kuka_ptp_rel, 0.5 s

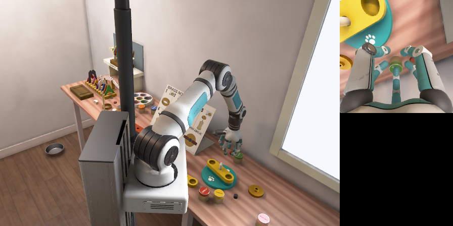R joints -52 59 81 0 40 6, 441 482 91, 0 0 -100, 70 72 0, 47, tips 0 -36 147, 28 -9 147, 17 24 147, -17 23 147, -28 -9 147. Torso joints 860. Base. Camera 93 -645 1004, 1 85 -52, 100 1 4

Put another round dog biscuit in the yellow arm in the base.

PTP_REL {A1 -0.28, A2 2.09, A3 -4.27, A4 -0.03, A5 2.08, A6 -3.96}
GRIP(34.3)
SET_thumb({thumb_x 0.0, thumb_y 6.4, thumb_z -1.2})
SET_index({index_x -5.0, index_y 1.6, index_z -1.5})
SET_middle({middle_x -2.7, middle_y -3.4, middle_z -1.7})
SET_ring({ring_x 3.2, ring_y -4.3, ring_z -1.5})
SET_little({little_x 4.6, little_y 1.3, little_z -1.7})
